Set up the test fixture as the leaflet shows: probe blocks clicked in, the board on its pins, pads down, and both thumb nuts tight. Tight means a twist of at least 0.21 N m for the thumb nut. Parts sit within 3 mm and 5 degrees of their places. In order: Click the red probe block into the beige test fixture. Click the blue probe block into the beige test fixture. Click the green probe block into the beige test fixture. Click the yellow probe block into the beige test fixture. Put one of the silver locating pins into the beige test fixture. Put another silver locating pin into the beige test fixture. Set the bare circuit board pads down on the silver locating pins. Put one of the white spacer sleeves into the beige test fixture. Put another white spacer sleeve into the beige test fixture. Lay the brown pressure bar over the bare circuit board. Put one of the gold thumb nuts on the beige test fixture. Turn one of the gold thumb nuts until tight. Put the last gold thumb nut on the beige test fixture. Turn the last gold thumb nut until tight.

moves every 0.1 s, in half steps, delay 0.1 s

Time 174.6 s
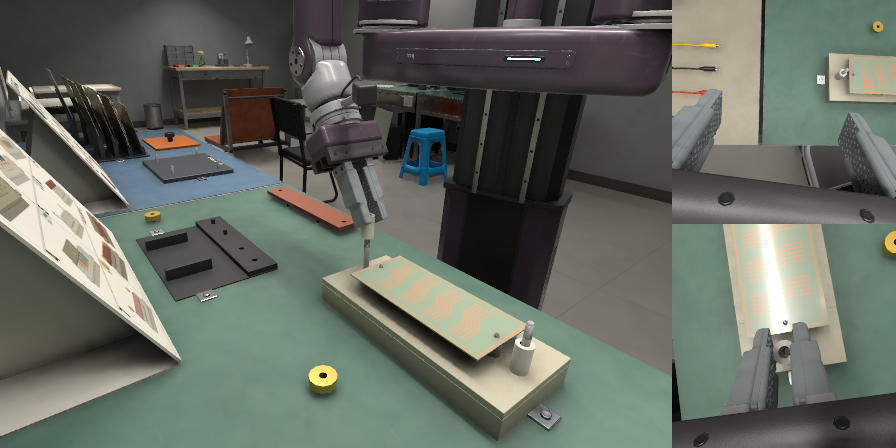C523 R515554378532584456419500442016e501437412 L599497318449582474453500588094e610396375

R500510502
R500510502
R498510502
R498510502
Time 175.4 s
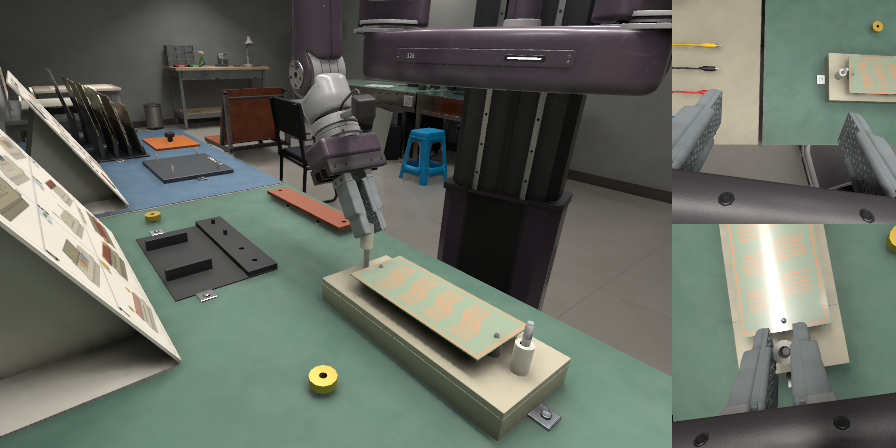C523 R515557378532583455419500442016e501440411 L599497318449582474453500588094e610396374

hold
hold
hold
hold
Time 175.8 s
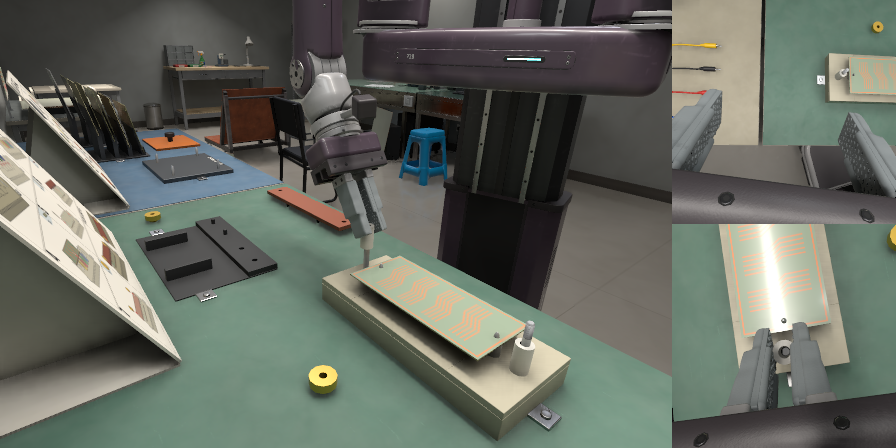C523 R515557378532584456419500442016e501440411 L599497318449582474453500588094e610396375

R500500500
R502502500
hold
R502500504
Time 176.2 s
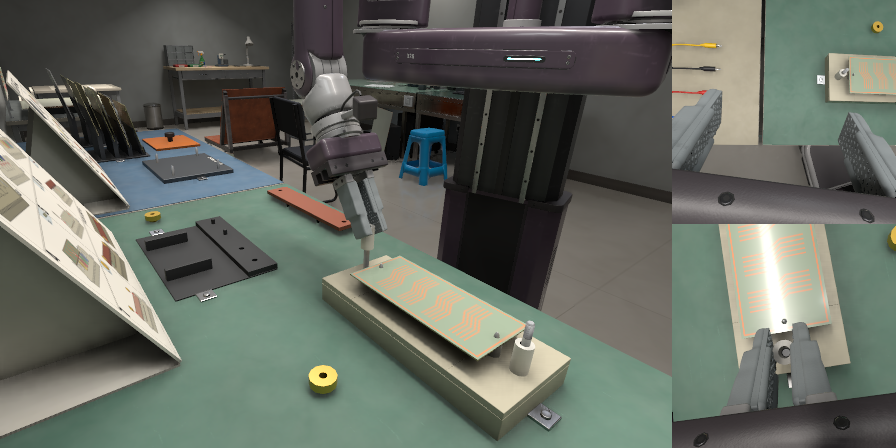C523 R515558378532584456419500442016e501440411 L599497318449582474453500588094e610396375

R500500504
R498502504
hold
R498500500
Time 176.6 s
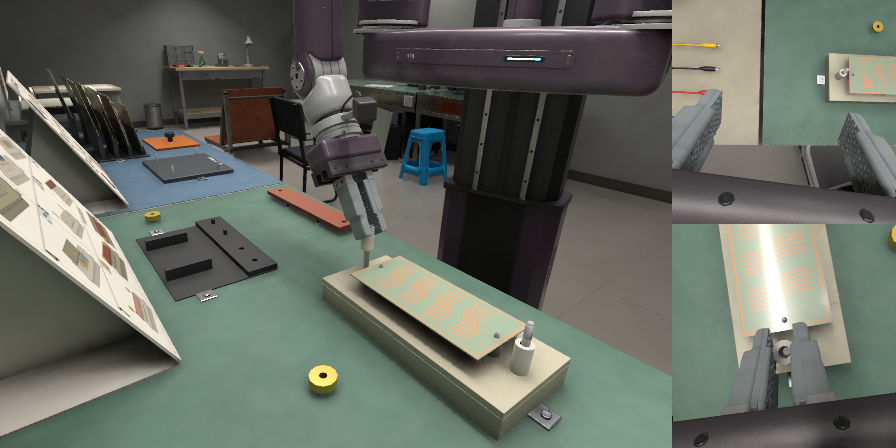C523 R515558378532584456419500442016e501441411 L599497318449582474453500588094e610396375

hold
R500498500
R502498500
hold
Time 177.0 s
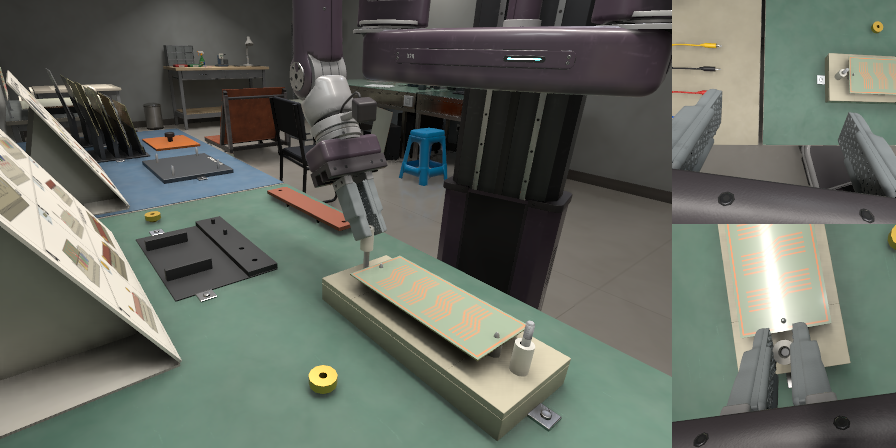C523 R515558378532584456419500442016e501441411 L599497318449582474453500588094e610396375

R502502502
R500506502
R498508502
R498510502
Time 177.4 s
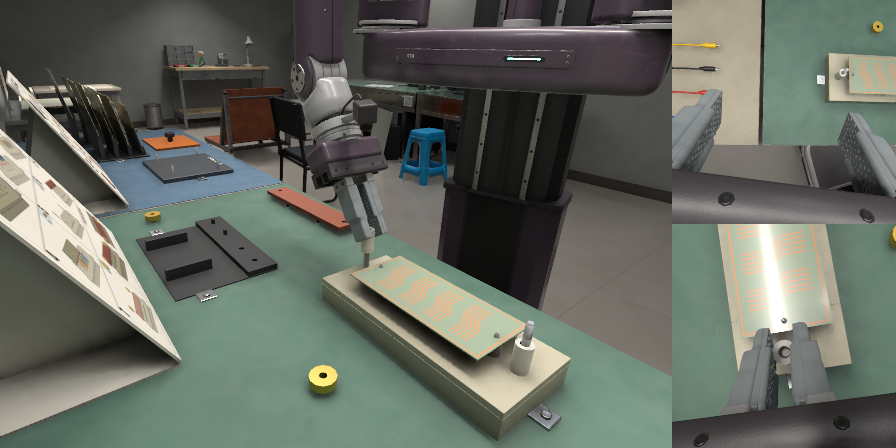C523 R515560378532584456419500442016e501442411 L599497318449582474453500588094e610396375

R500510502
R500510502
R500510502
R500510502
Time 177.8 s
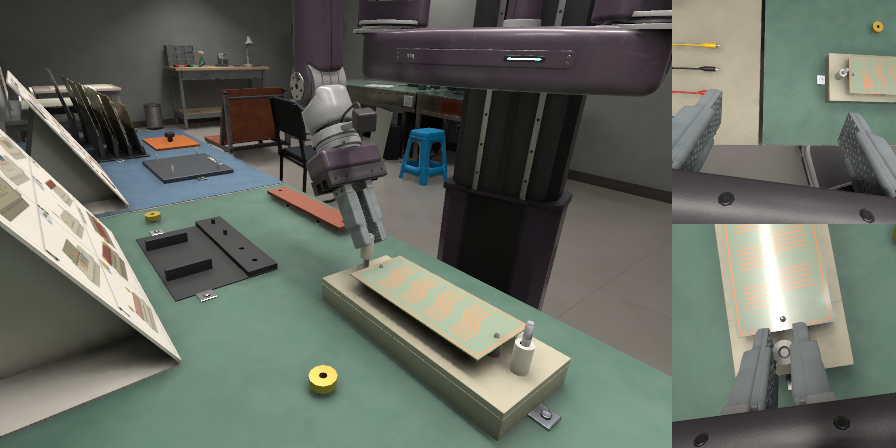C523 R515562378532584456419500442016e500444410 L599497318449582474453500588094e610396375

R500508502
R500508502
R498510502
R498510502
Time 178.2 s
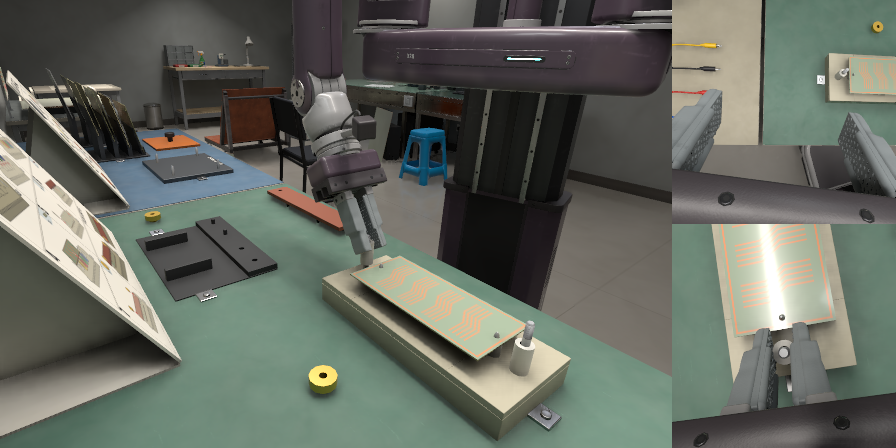C523 R515564378532584456419500442016e500447410 L599497318449582474453500588094e610396375

R500508502
R500510502
R500510502
R500510502
